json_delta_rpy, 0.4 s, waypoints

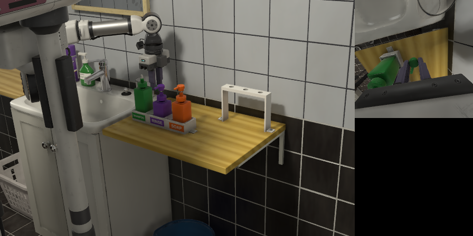R 729 -63 813, 0 0 -100, 97 -23 0, 23. Base. Camera -685 -855 1363, 82 42 -39, 43 -90 -5

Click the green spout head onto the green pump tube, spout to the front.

{"arm": {"position": {"x": -63.6, "y": 4.9, "z": 94.5}, "rotation": {"roll": 0.0, "pitch": 0.5, "yaw": -36.2}, "grip": 0.00}, "base": {"forward": -0.5, "left": 0.0, "turn_left": 0.0}}
